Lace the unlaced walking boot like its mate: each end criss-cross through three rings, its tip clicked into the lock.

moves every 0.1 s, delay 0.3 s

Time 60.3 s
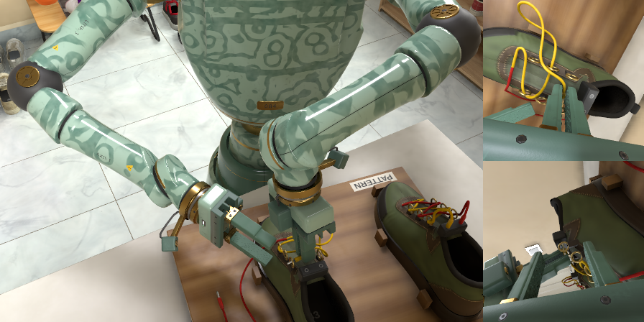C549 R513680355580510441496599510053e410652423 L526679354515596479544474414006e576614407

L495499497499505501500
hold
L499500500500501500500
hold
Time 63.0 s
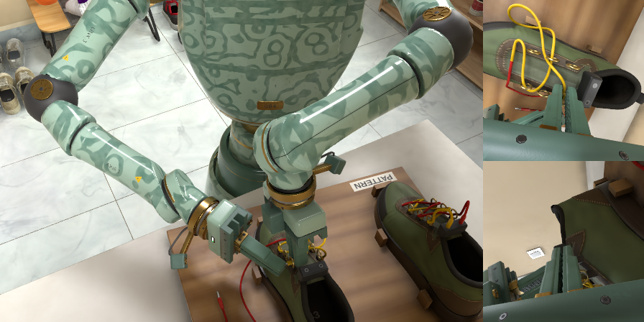C549 R517681348581508441498599511002e416657421 L523680353514597478539474412006e574615407

R498499500 L500497501
R495499498 L499492502
R493500497e497502503 L498487504
R492500497e497499502 L498484504
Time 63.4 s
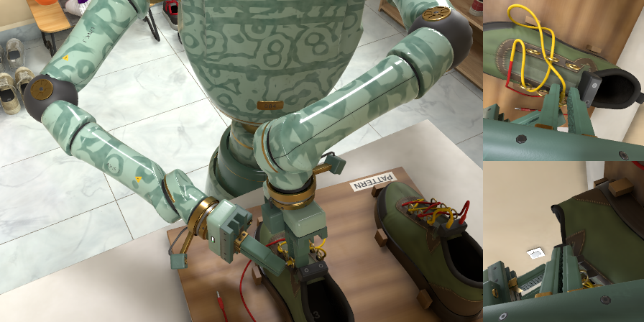C549 R517680348581508441498599511002e416657421 L523680352514597478539474412012e574615407

R492499497e496498502 L498485504
R490499496e496498502 L498487504
R489500495e495495501 L499491502
R488500495e495489498 L500496501
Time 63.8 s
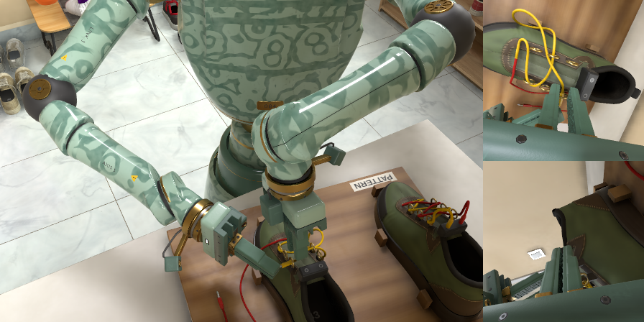C549 R515681347581508441498599511002e414658422 L522675353514597478539474412012e574612407

R491500496e496489497 L500499501
R496499498
R499499500
hold
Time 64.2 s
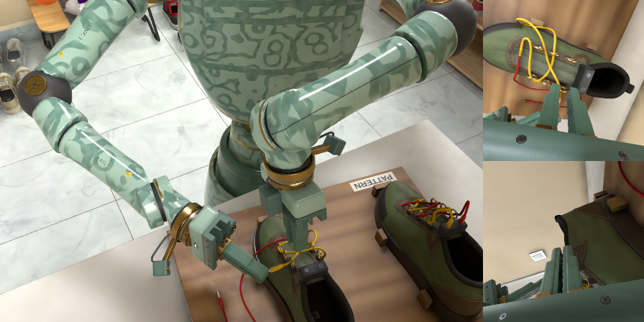C549 R510681345581508441499599511002e413655422 L522671354514597478539474412012e574610408

hold
R492500498500501501500
R483500495501502501500
R478499496501504501500
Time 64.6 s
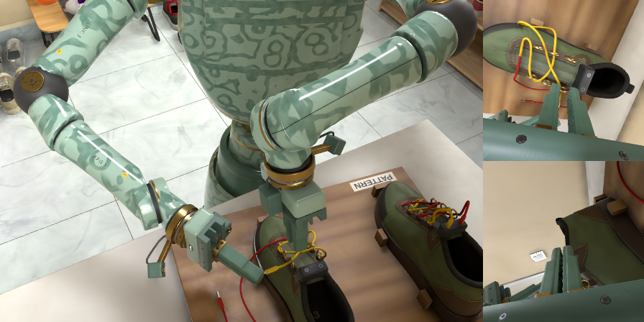C549 R509681344581508441498599511002e412654422 L522671354514597478539474412012e574610408

R477499498502506502500
R476499500502507503500e486505515
R473499500502508503500e484486509
R468499499503510503500e483473505
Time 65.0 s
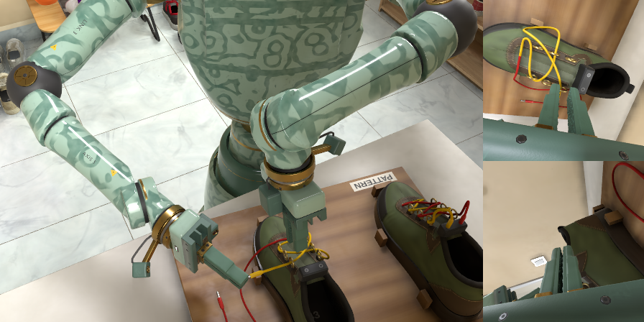C549 R502681343578510438497599513002e409652423 L522671354514597478539474412012e574610408

R463499498504511504500e483468505
R460500498504512505500e484468506
R459500498504513505500e486472508
R458500499504513504500e487475510
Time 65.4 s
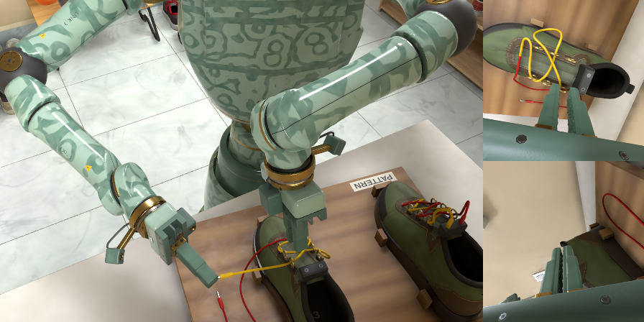C549 R489681342568516429495598518002e402648428 L522671354514597478539474412012e574610408

R459499499504512504500
R459500499504512505500
R460500499504512505500
R462499499504512504500
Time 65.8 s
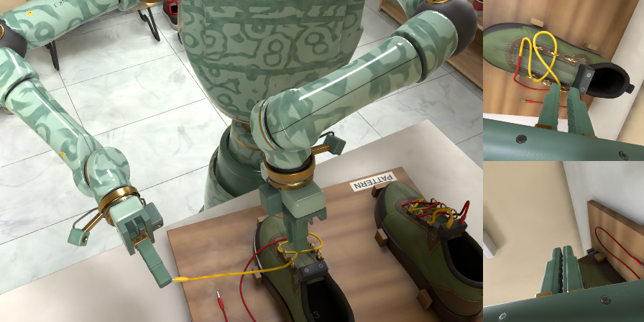C549 R470681342552525418492597524002e396636432 L522671354514597478539474412012e574609408

R470499499503510503500 L499499501499503500500
R480499500502506502500 L497498500498509500500
R493499499502503498500 L495496500496517500503
R506498497504499492500 L493495500494525501500
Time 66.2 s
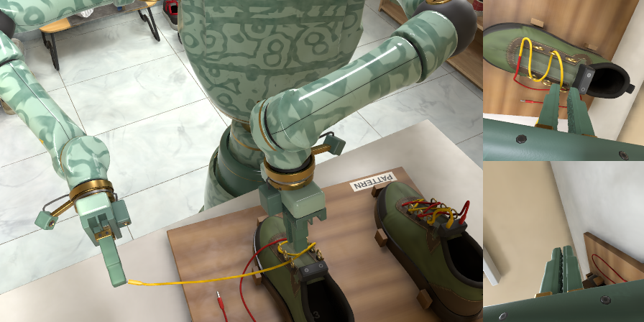C549 R453681341535533412491594532002e391629437 L522671354514597478538474411012e574609408

R519497496506496483500 L491494500494530501500
R531496494509493474500 L490494500494532500500
R537495492511491469500 L489494501493532500500
R538494492511490468500 L489494501493531500500
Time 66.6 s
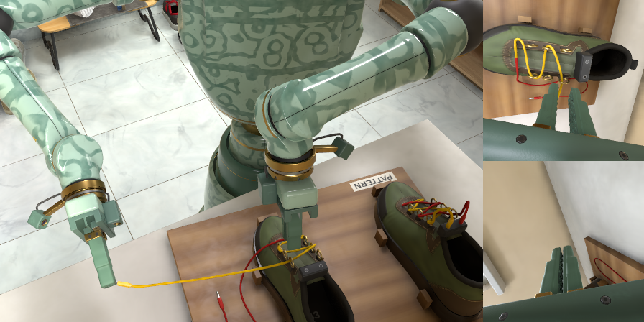C549 R452680340536535413498593536002e391628438 L519670354505595468511468406015e578608408

R536493494511491468500 L490495501494530500503
R534493495511491467500 L490494502494531501500
R533493498512491466500e526558500 L489494503494531501500
R531494504514491467500e526547500 L489494503493532500500
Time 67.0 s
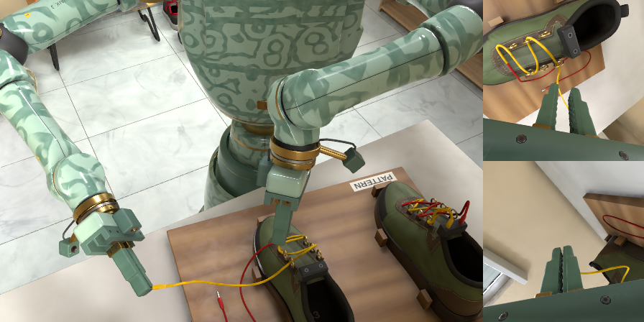C549 R468678337560526424533579553002e394641435 L515667354488591461467459415016e585608409

R528496510518490470500e519527498 L489494503493532500500
R525497518523488477500 L490494504494532501500
R524499525528485482500 L490495505494533501503
R521500530530484485500 L490495504493533500500
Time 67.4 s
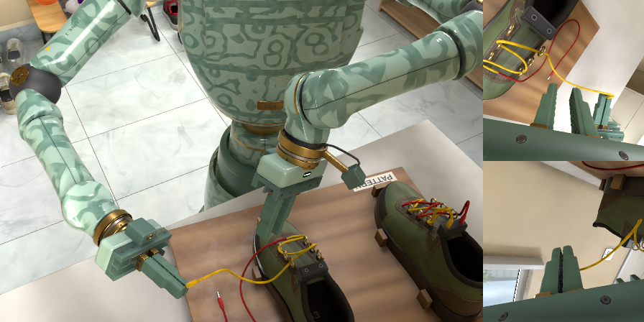C549 R482676337577505437555543571002e403662435 L510665355469587462433452444018e591610409

R518501534531483485500 L489496504493531500500
R516501536530483486500 L488499504494529500500
R515500533527485487500 L489502502495523500500
R512499525520489490500 L489509500497512500500
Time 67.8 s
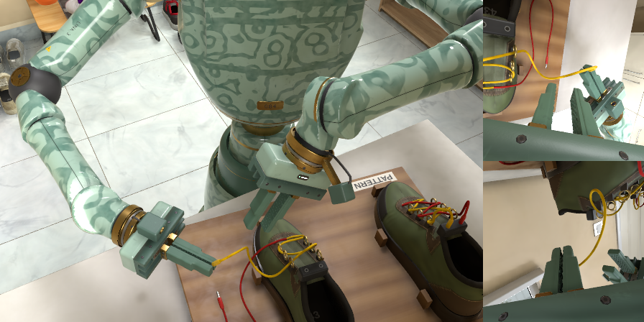C549 R491676346588504454546501589002e405660432 L506663357454584471417448481021e594614409

R507499516512493494500 L491511499
R503500508506496498500 L495507499
L499501500500500500500
hold
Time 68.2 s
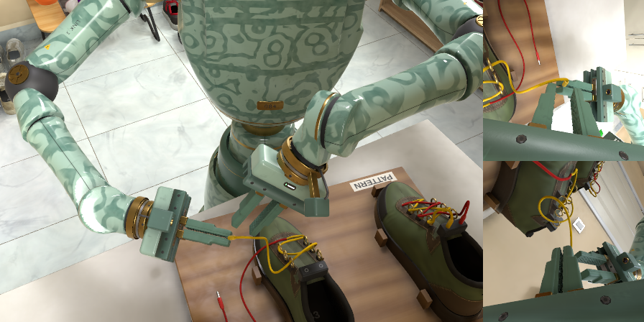C549 R498676359597499475522456587002e404658431 L500665358446582482416448513021e591618408

hold
hold
R500499501
hold
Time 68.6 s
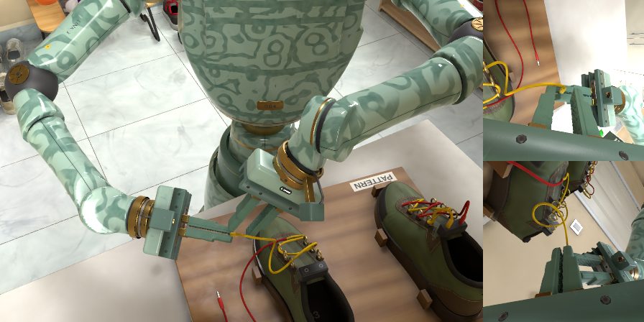C549 R498676361597499477520453586002e404658431 L500666357446583482416448513021e590620407

hold
hold
hold
hold
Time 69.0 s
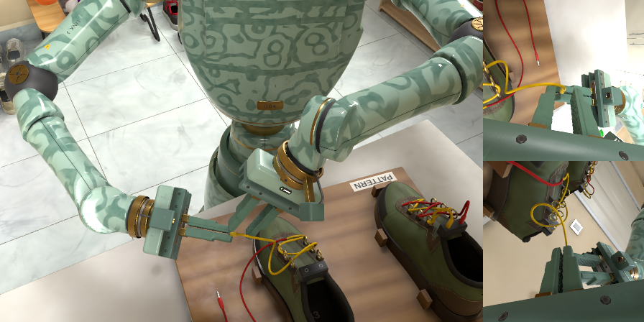C549 R498676361597499477520453586002e404658431 L500666357446583482416448513021e590620407

L497503500
L495507499
R500500500500500499500 L494508499
L495507499
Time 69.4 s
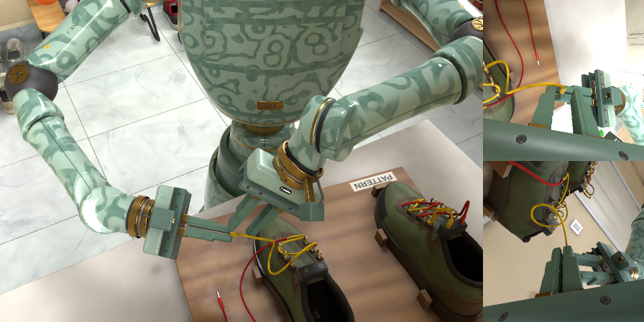C549 R498676361597499477520453586002e404658431 L500666357446582482416448513021e590620407

L498504500500500501500
R500499501
hold
hold
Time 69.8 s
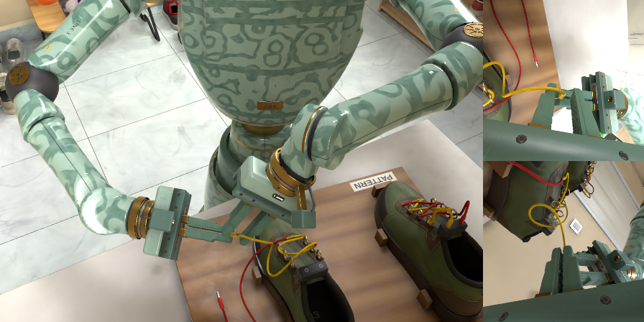C549 R498676361597498477520453586002e404658431 L497670357446582482416448513021e587621407

L500499500500500500479
hold
hold
hold
hold
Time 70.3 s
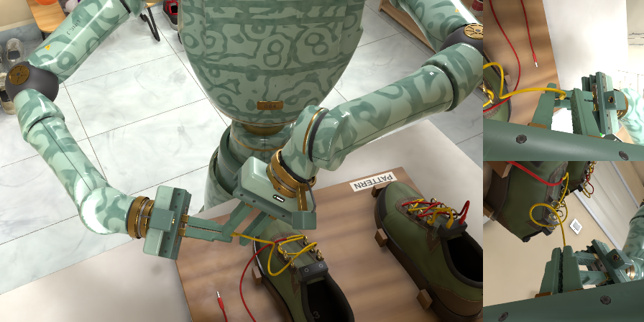C549 R498676361597498477520453586002e404658431 L497670357446582482416447513014e588622407

hold
hold
hold
hold
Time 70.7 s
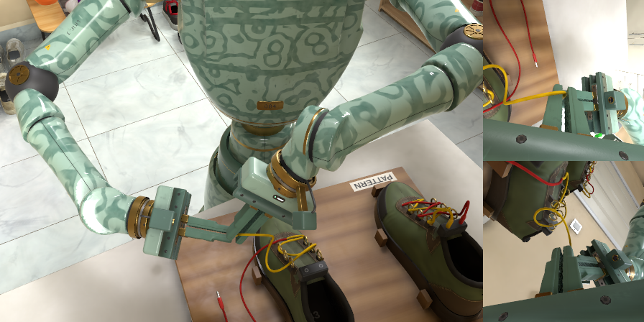C549 R498676361597498477520453586002e404658431 L497670357446582482416447513005e588622407

R500500501500500500512
hold
hold
hold
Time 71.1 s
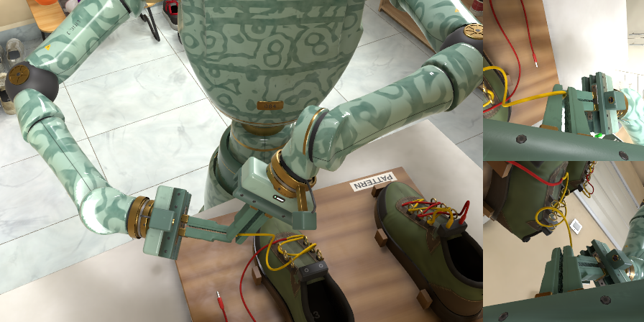C549 R498676361597498477520453586002e404658431 L497670357446582482416447513005e588622407

R496499501
R487499503
R481500507497500502500
R480502510490501505500
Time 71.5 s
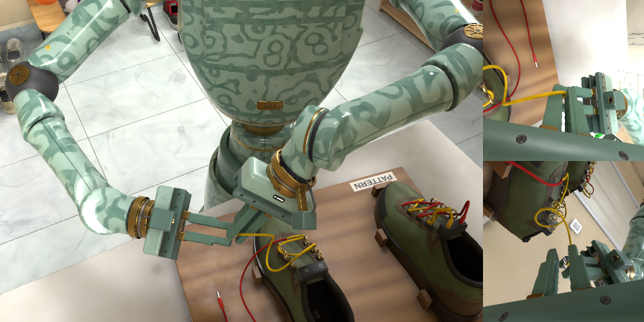C549 R498676361597498477520453586014e404658431 L497670357446582482416447513005e588622407

R486503510481502508500 L500499500501497501500
R493503508474503511500 L501498498502489503500
R497503507470503513500 L503497496503479505500
R499503507469503513500 L505496494505468508500
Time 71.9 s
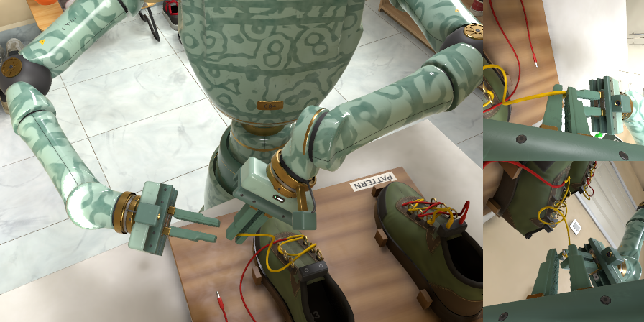C549 R491676363597500476522460589014e400657435 L497670357446582482416447513005e588622407

R501503507469503513500 L506495493506459511500e509497502
R501503507468504514500 L507495491507454513500
R501503507468504514500 L508495490508453513500
R501503507469503513500 L508496490508453513500
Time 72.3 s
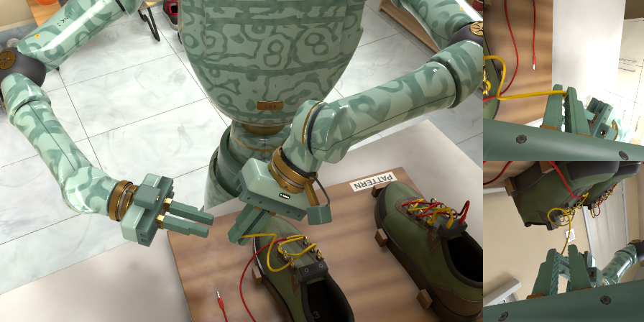C549 R489678366595507470529505596014e396657441 L498669355447579470421441485005e591621407

R502503506469503513500 L509496489509454516500
R503503506468504513500 L509497488511458522500
R505503508469505514500 L508498488513461527500
R507504510471507515500 L509500487513462529500
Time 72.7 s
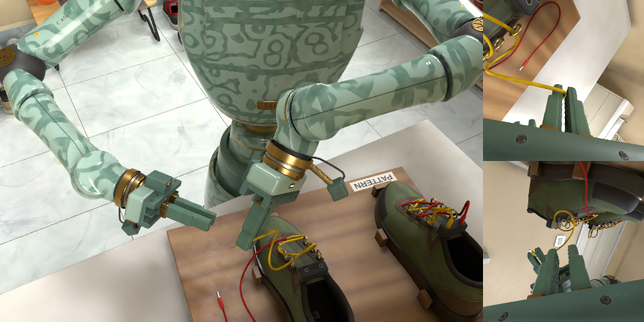C549 R489679369592510462529548583014e394660446 L501667351459576449455435439005e590620407

R511505512474510515500 L508500487513463529500
R518507515476516516500 L508499487513463529500
R521506516480518515500 L509499488513462529500
R517504513485515512500 L510499491512463529500
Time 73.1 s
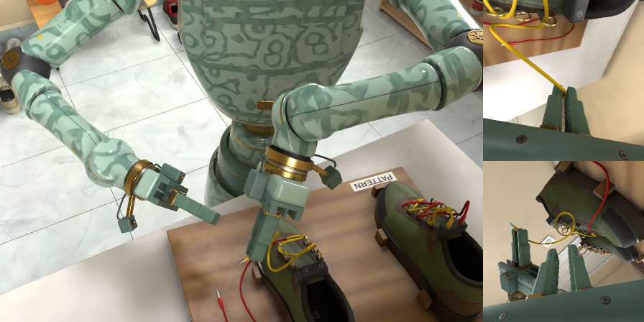C549 R491681372586510450516588545014e394665451 L505666345468574440530448420005e589626407

R511504509490511508500 L509499493513463529500e502510501
R505502504 L509498495513463530500e504500501
L509497497513463530500e505496501
L510497499513464529500e506500501
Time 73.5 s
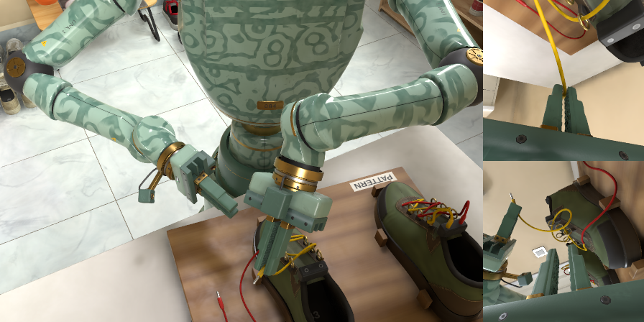C549 R499684378570509429501599514014e396666449 L509666339470573438584489447005e589634407

L510499501513464529500e506501501
L510498501513463530500e507498501
L510497503513463530500e507497501
L510498504513464529500e507499502
